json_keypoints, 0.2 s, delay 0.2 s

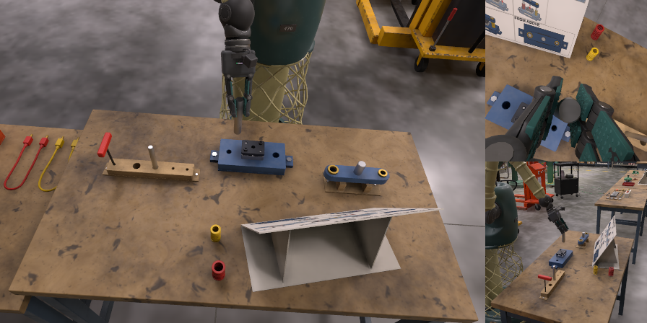R 655 -240 1138, 54 0 -84, 1 -100 0, 21. Camera 1292 -349 1744, -60 12 -79, 13 99 6
{"arm": {"points": [589.7, -240.1, 1238.9, 654.4, -219.3, 1137.9, 654.9, -260.3, 1138.0]}}

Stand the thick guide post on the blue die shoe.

{"arm": {"points": [596.8, -141.8, 1193.2, 659.1, -122.4, 1092.0, 662.0, -142.2, 1092.0]}}
